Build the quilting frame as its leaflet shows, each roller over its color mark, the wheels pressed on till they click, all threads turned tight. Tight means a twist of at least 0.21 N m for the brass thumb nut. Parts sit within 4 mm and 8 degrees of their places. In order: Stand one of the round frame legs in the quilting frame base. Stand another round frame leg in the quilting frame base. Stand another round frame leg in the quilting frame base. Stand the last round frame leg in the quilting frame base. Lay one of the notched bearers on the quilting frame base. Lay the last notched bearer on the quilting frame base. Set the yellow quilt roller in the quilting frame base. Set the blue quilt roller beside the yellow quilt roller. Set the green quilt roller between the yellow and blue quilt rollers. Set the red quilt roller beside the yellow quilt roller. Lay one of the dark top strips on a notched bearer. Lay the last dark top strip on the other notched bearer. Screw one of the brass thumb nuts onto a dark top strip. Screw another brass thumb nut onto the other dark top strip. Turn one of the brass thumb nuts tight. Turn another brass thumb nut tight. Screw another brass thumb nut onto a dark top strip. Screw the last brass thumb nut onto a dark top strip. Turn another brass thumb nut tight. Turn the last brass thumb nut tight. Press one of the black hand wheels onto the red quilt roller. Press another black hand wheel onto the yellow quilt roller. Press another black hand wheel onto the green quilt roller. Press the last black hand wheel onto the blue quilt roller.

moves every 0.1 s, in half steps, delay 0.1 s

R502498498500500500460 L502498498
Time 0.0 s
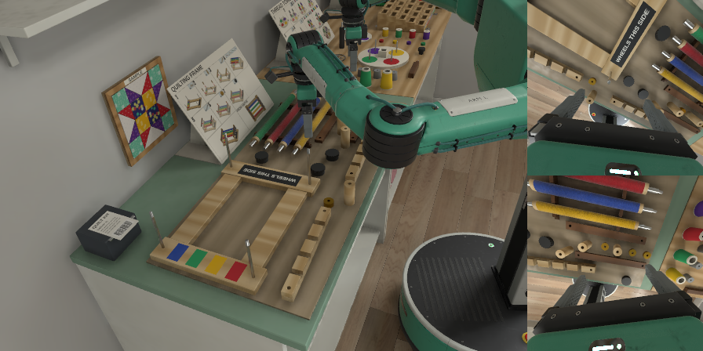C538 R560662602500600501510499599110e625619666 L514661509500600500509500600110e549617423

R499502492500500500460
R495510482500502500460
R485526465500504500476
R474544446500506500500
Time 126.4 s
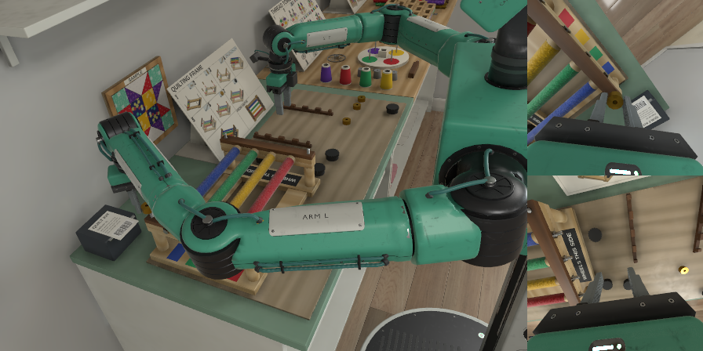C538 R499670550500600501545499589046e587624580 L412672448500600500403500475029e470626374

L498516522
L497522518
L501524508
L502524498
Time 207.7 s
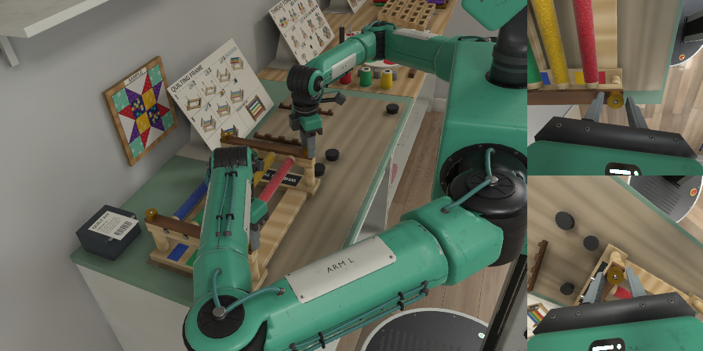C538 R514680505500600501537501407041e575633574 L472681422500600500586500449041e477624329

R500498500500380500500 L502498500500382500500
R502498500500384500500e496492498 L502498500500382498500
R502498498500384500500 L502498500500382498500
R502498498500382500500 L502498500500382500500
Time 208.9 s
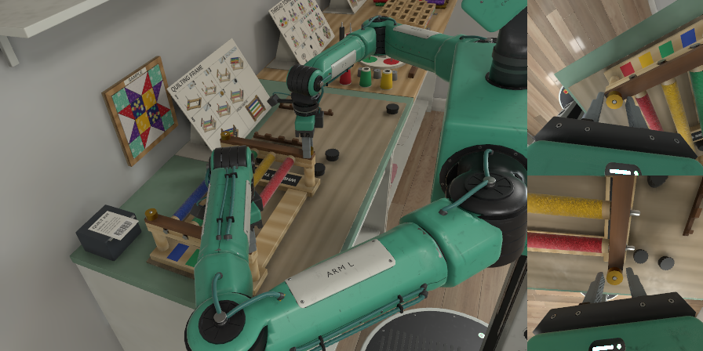C538 R514680505500600501509499600041e575629575 L472681422500600500447500585041e477627329

R502498500500390500500 L502498498500390500500e500502500
R502500500500432500500 L502498500500430500500
R502498500500476500500
hold
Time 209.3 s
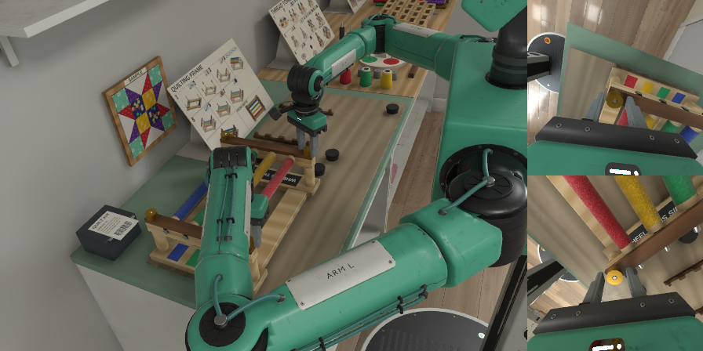C538 R514680505500600501440499580041e575628575 L472681422500600500404500526041e477628329

R502498500
R502500498500510500460 L502498498500508500460
R502500498500548500500 L502498498500548500500
R502498500500590500500 L502498500500590502500
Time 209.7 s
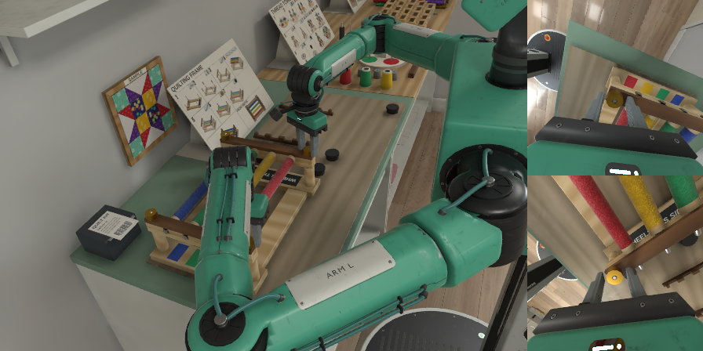C538 R514681505500600501440499580037e575628575 L472681422500600500404500527035e477628329

R502498500500608500500e498502500 L500498500500608502500e498490504
R502498500500612500500 L500498500500614500500
R502498500500612500500 L500498500502612500500
R502498500500614500500 L500498500502612500500
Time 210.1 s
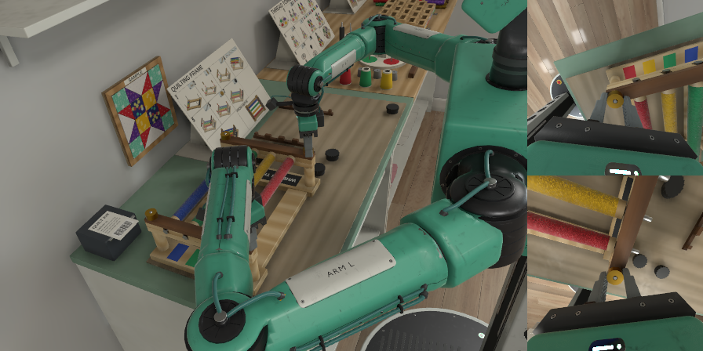C538 R514681505500600501511499599029e575629575 L472681422500600500449500586029e477627329

R502498500500614500500 L500498500500614502500e498492504
R502498500500614500500 L500498500502616502500
R502498500500612500500 L500498502502614500500
R502498500500612500500e498504498 L500498502502612500500
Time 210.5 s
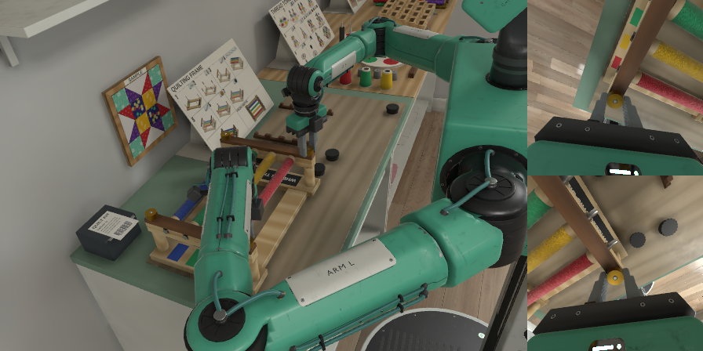C538 R514681505500600501582499557029e575630575 L472681422500600500532500595029e477626329

R502498500500612500500 L500498502502612500500
R502498500500612500500 L500498502502614500500e498492504
R502498500500614500500e498506498 L500498502502614500500
R502498500500614500500 L500498502502614500500
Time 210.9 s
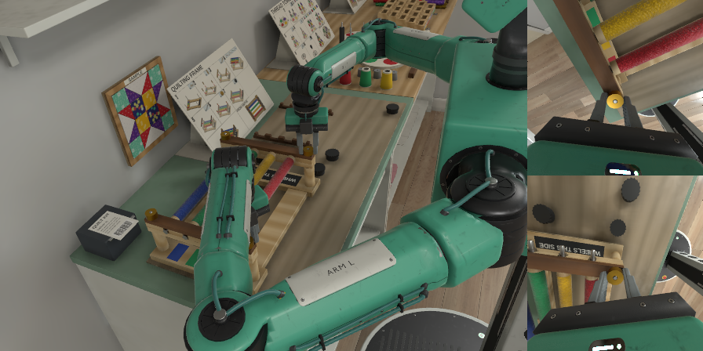C538 R514681505500600501597500476029e575632574 L472681422500600499592500539029e477625329

R502498500500612500500 L500498502502614500500
R502498500500614500500 L502498502502614500500
R500498500500612500500e498506498 L502498502502612500500
R500498500500612500500 L502498502502612500500
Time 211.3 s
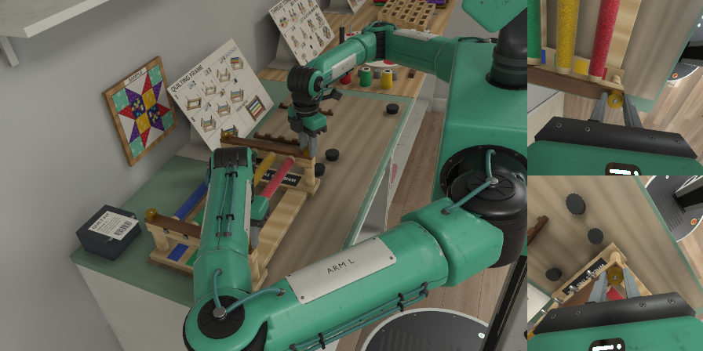C538 R514681505500600501546501411029e575633574 L472681422500600500590500456029e477625329

R500498500500614500500 L502498502500614500500
R502498500500616500500 L502498502500616500500e498496502
R502498500500614500500e498500500 L502498502500614500500
R502498500500616500500 L502498502500614500500
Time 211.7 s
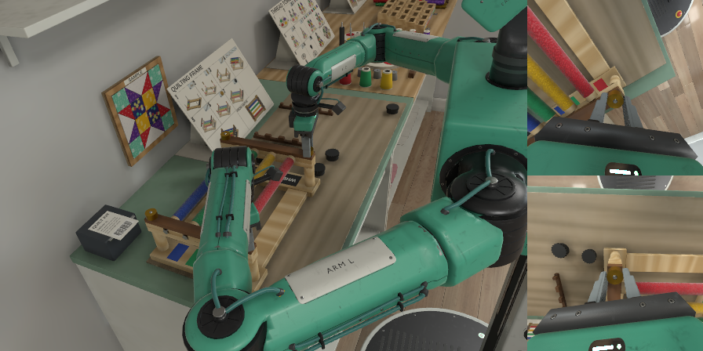C538 R514681505500600501465501406029e575635574 L472681422500600500526500403029e477624329

R502500500500616500500 L502498502502616500500e500496500
R502500500500614500500 L502498502500614500500
R502500500500616500500 L502498500500618500500
R502500500502608500500 L504500500502610500500
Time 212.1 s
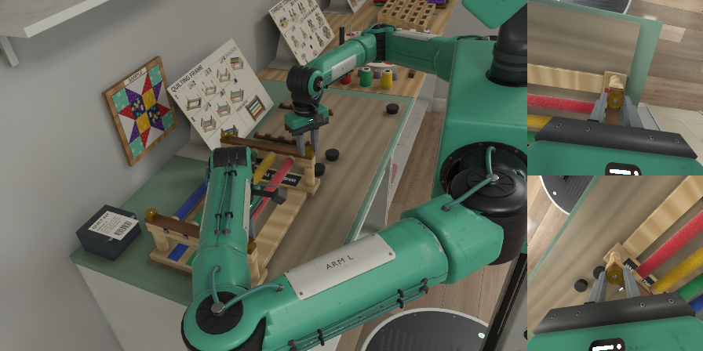C538 R514681505500600501406500465030e576635574 L472681422500600500445500416030e477623330

R502500500502568500500 L502500500500570500500
R502498498500528500500
hold
hold
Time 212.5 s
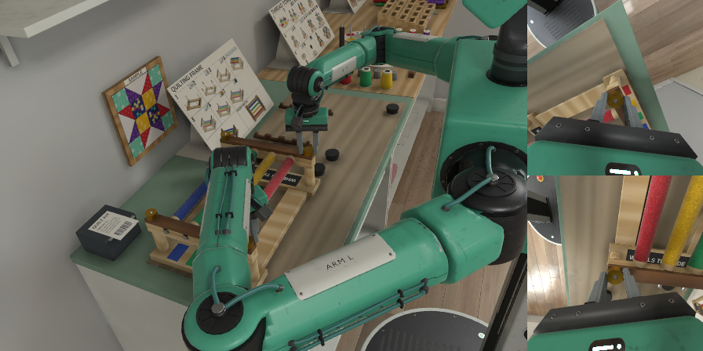C538 R514681505500600501401500516029e575637573 L472681422500600500411500455029e477623330

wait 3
R502498498
hold
hold
R502498498500526500500 L502498498502526500500
R502498498500546500500 L502498498502548500500
R502498498500534500500 L502498498500536500500
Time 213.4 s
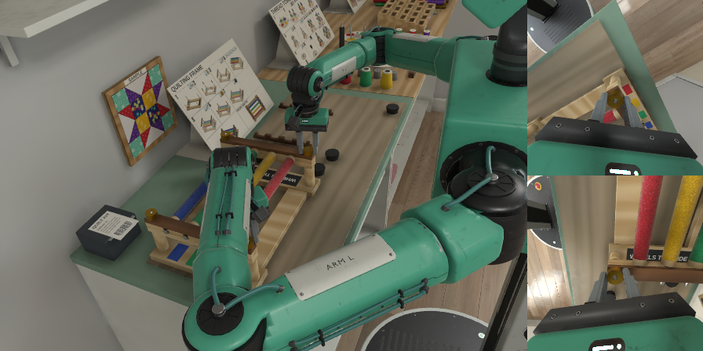C538 R514681505500600501404500528029e575637573 L472681422500600500406500466029e477624329

L502498500
R502498500500506500500
hold
hold
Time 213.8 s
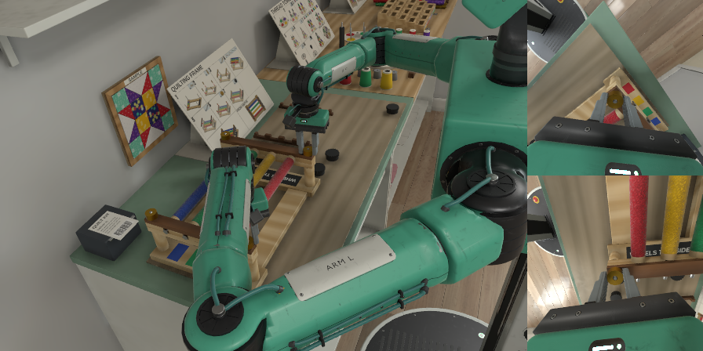C538 R514681505500600501407500537029e575637573 L472681422500600500403500476029e477624329

R502498500500504500516 L502498500500502502515
hold
L502498500500502500500
hold
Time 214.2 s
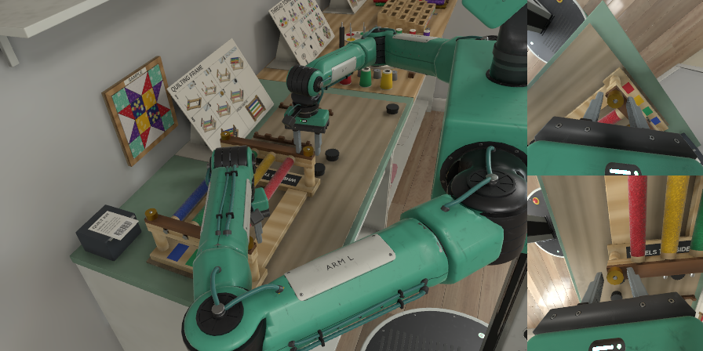C538 R514681505500600501407500538045e575637573 L472681422500600500403500476044e477624329

hold
hold
R502482500
R504468506500500502518
R517474533498500502500
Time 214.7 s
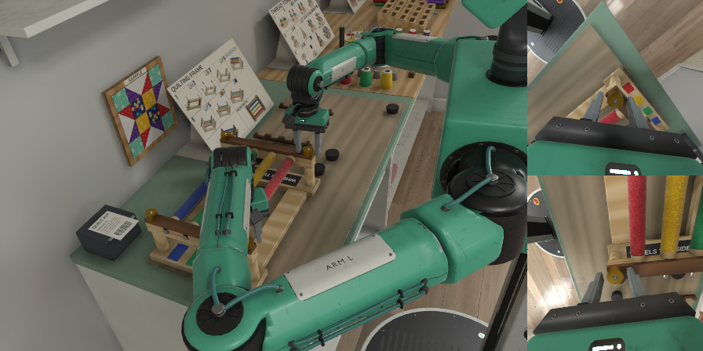C538 R514679505500600501408500538045e575637573 L472681422500600500403500477044e477624329

R531492562494502502500
R538534577490504505500
R536572577488506507500
R527594558486506507500
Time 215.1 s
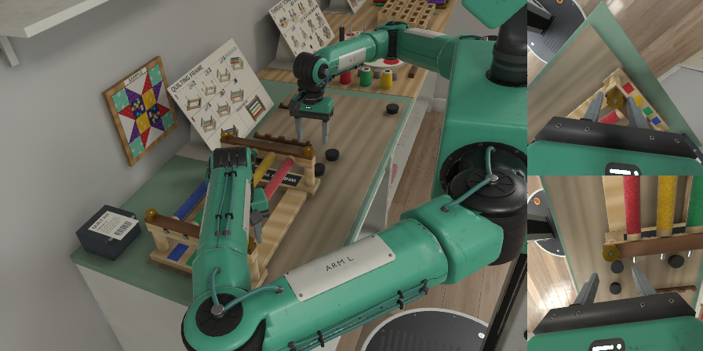C538 R519679516498600497408500540063e590636579 L472681422500600500403500477044e477624329

R517596535488506505500e563522505 L500500498
R509576515490506505500e536514501
R502546504492504505500
R502520500
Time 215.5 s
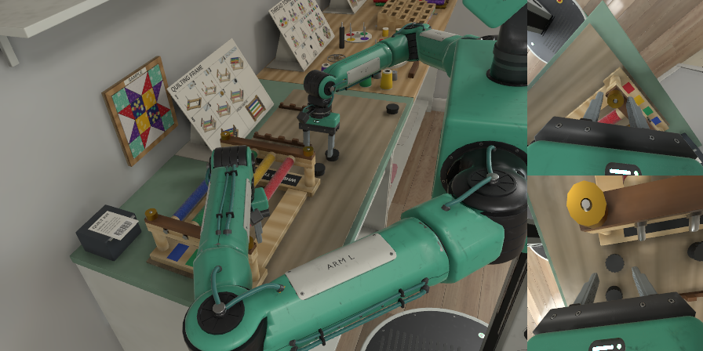C538 R523699525494599487410500544063e605640581 L472681422500600500403500476044e477624329

hold
hold
hold
R498510494 L502484498
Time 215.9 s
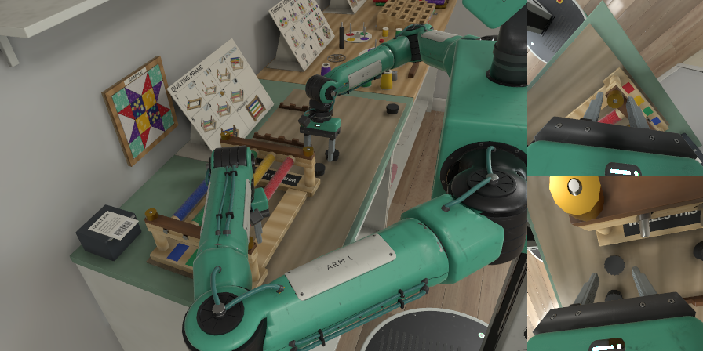C538 R523702525493599486410500544063e607641581 L472681422500600500403500477044e477624329

R497524488 L498468500500498500503
R497538488500498498500 L477454512500482500500
R497544490 L452448526500464500500
R497538492500500500500 L425466540500446500500e482480548
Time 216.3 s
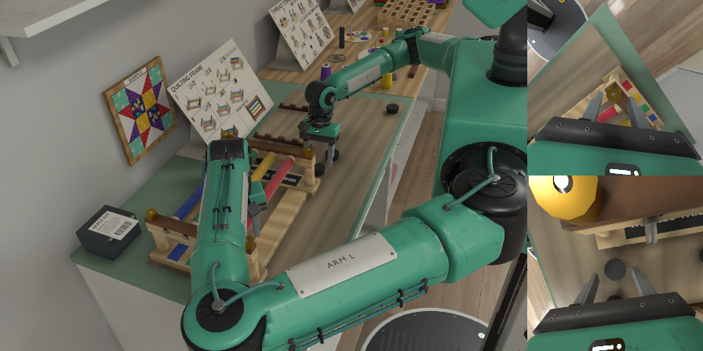C538 R522707524494599486410501544063e605643580 L470675423500600500404500471047e477621331

R500526494500500500460 L407492547500434500500
R500512496500500500460 L409508547500428500500
R502502498500500502460 L417514542500430502500
R502498498500500502460 L440514531500440502500
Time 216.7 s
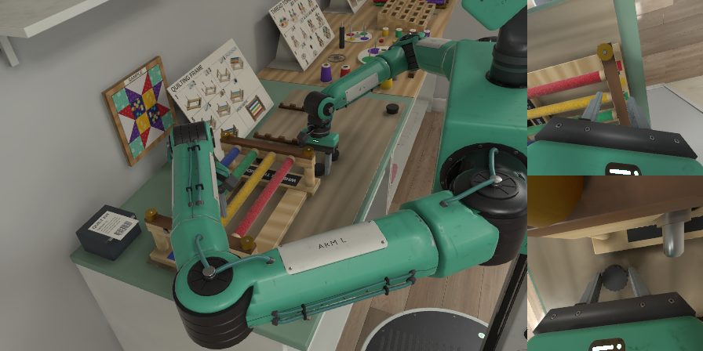C538 R521713523494599485410501544043e603647579 L451672433501600500428501431047e473619342

R502494500500500500490 L465510519500454502500
R502490500500500500490 L485504507500474502500
R502486500500500500490
R504482500
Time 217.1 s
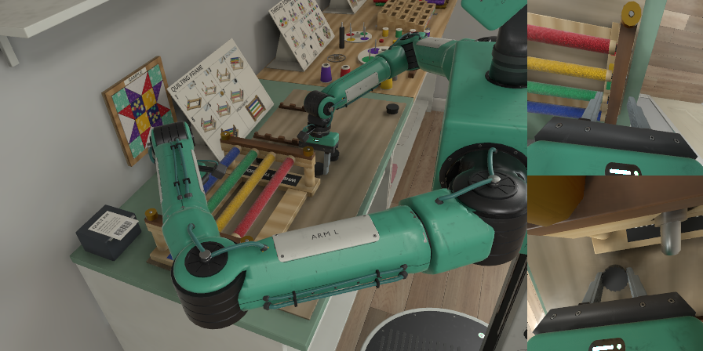C538 R521712523493599485410500544043e604646579 L442674437501600500455500411047e471621349

R504478502498496502500
R502472500491480509500 L502500498
R500468498481458517500
R500464496474436528500e543474509
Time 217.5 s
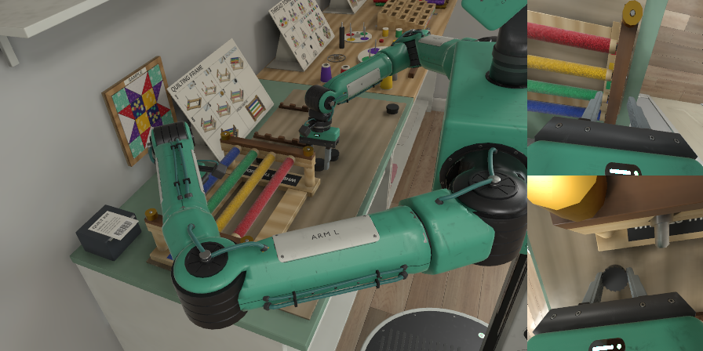C538 R522708523492598482407499538043e606644580 L442674437500600500456500410047e471621349

R500460496471424540500e551478506
R492460501472424548500e544488503
R485466507474426554500
R479468512477430560500
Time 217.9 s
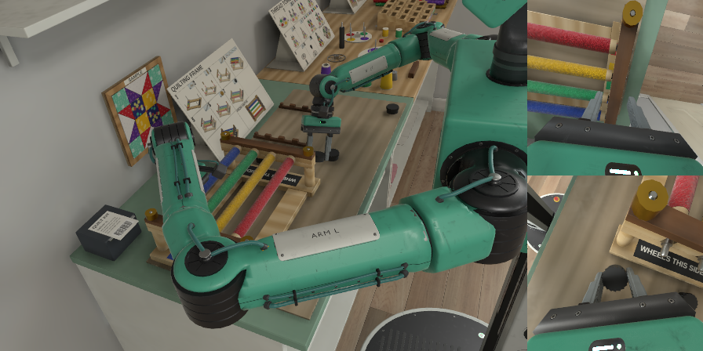C538 R521700523483588455404476489043e616640582 L442674437500600500455500410047e471621349

R479470510477436564500
R481472510479440570500
R481474510482442578500
R483474507482448584500
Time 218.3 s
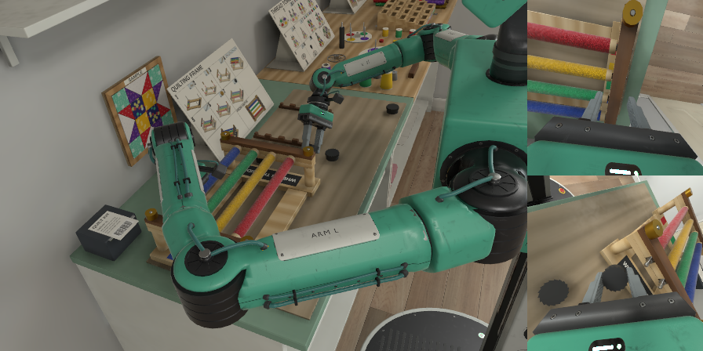C538 R516694525475567430440432457043e621643581 L442674437500600500455500410047e471621349

R486476503482454586500
R490478503485462589500
R492480501485468591500
R496484500486478581500
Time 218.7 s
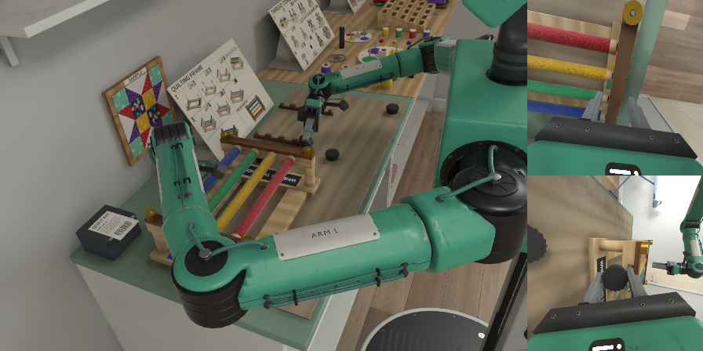C538 R513689527470536412510409459043e621652578 L442674437500600500455500410047e471620349

R498488498489486567500
R500492498495492542500
hold
R502498498500500502500
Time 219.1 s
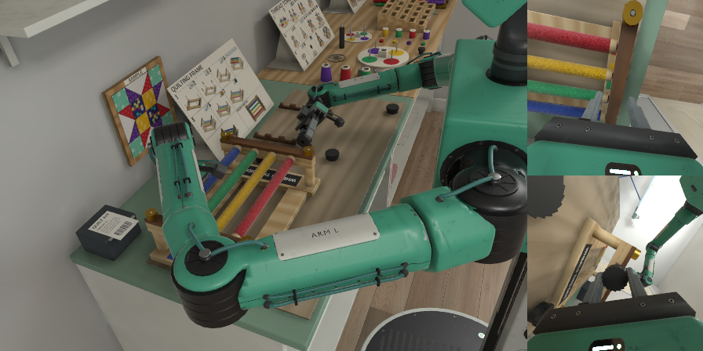C538 R512686527469512406556423471043e621663573 L442674437500600500455500411047e471620349

hold
hold
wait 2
L500498496
hold
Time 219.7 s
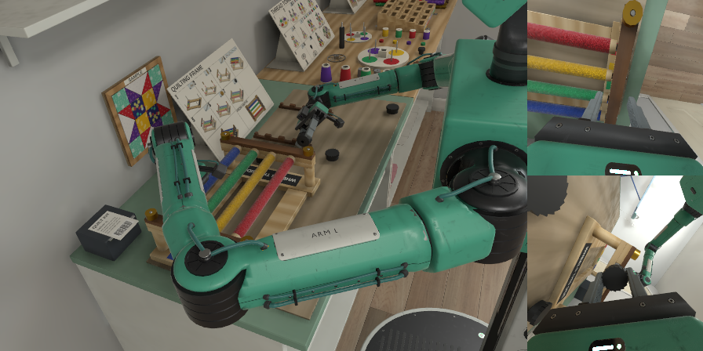C538 R512686527469512406557423471043e621663573 L442674437500600500455500411047e471620349

L502498496
hold
hold
R492498477 L502516496
R485498457498498500500 L502536496
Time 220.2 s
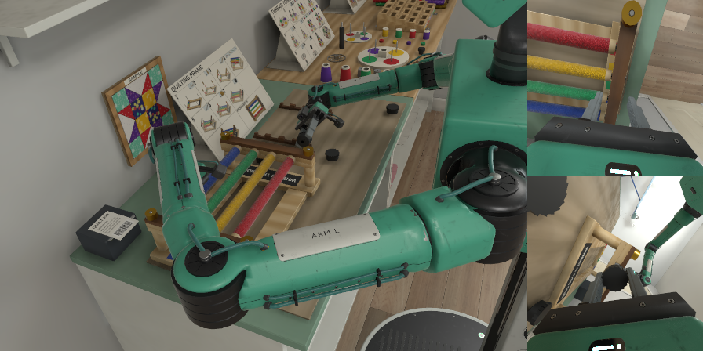C538 R512686527469512406557423471043e621663573 L442674437500600500455500410047e471620349

R482498453 L500550496
R483498459 L500552496
R485498467 L502546498
R490496475 L502536498e500512504
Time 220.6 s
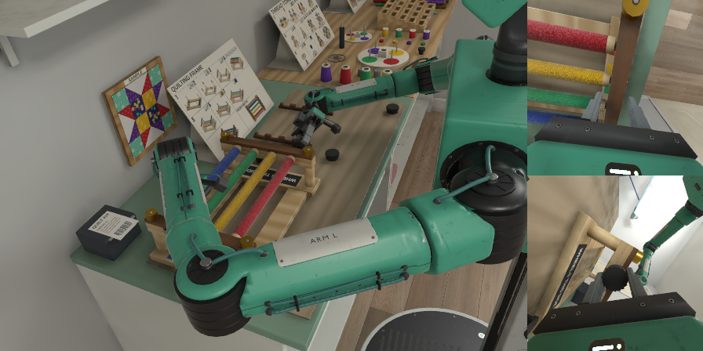C538 R508686519470511405557423473043e617666572 L442684437500600500455500411047e471625349

R495496484 L502520498
hold
R502498498
L502498500500498500460
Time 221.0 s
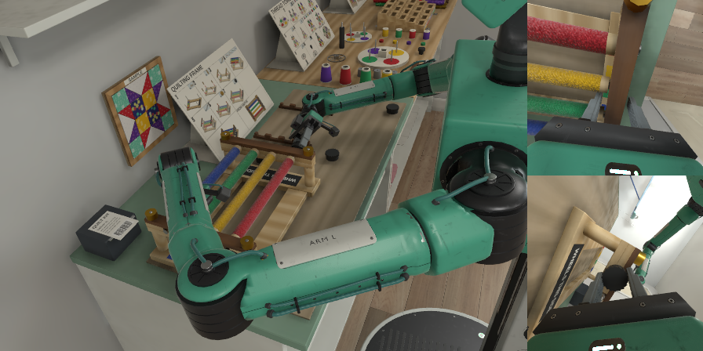C538 R506686515470511405557423472043e616667571 L442689437500600500455500411047e472627349

L502498500500498500460
L502498498500500500468
hold
hold
hold
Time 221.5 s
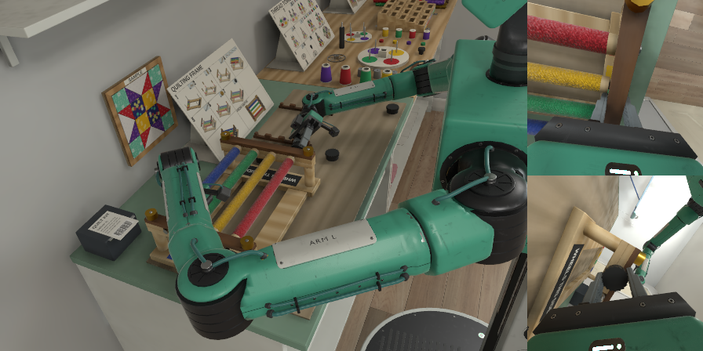C538 R506686515470511405557423472043e616667571 L442689437500600500456500410028e472627349

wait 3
R497498488
R490498477
R488498473
R488498469
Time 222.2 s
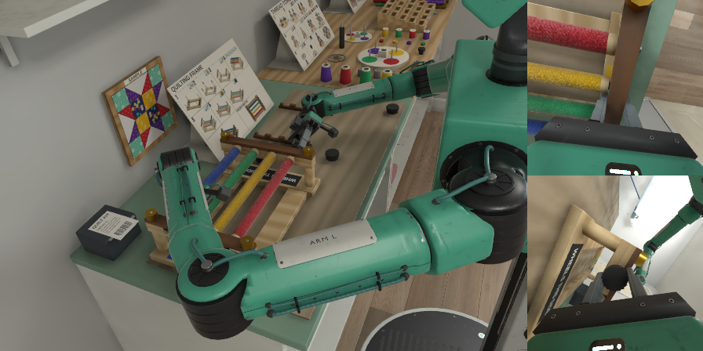C538 R505686514469512406557423472043e615668571 L442689437500600500456500410028e472627349

R487498467
hold
hold
R494498478
R499498488
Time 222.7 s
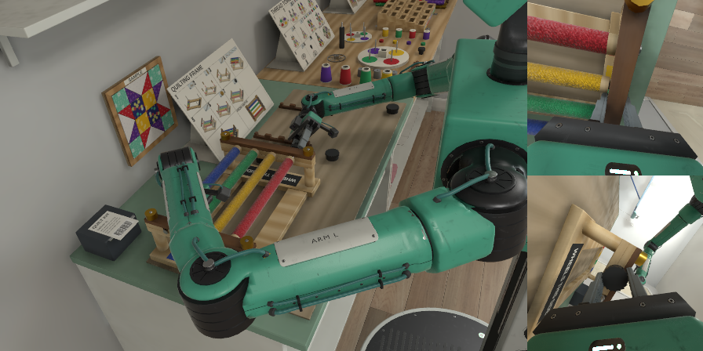C538 R505686514469512406557423472043e615668571 L441689437500600499456500410028e472627348

R504498498
R508498505
R507498508
hold
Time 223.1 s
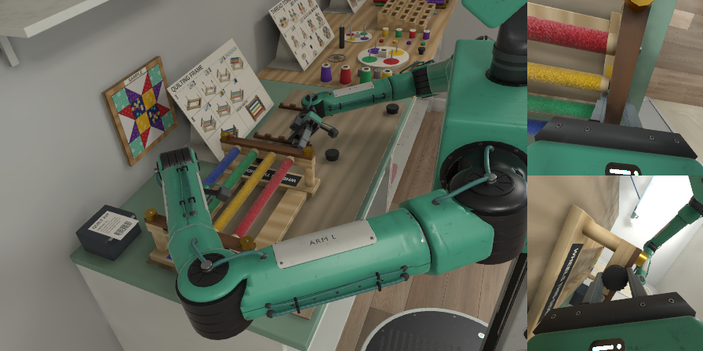C538 R506686514469512406557423472043e615668571 L441689437500600499456500410028e472627349

hold
hold
R504498500500500502516
hold
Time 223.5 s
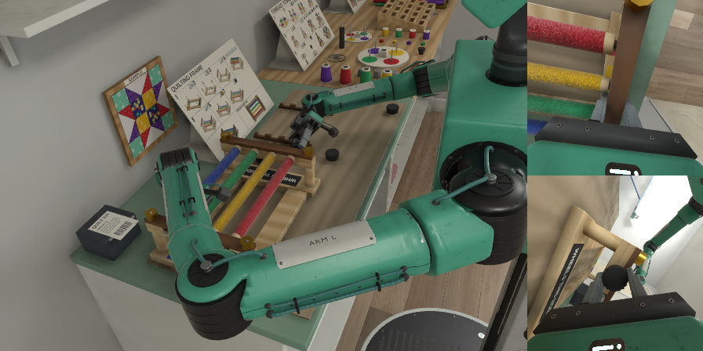C538 R506686515469512406557423472044e616667571 L441689437500600500456500410028e471627349

hold
hold
R502496502
R505496508
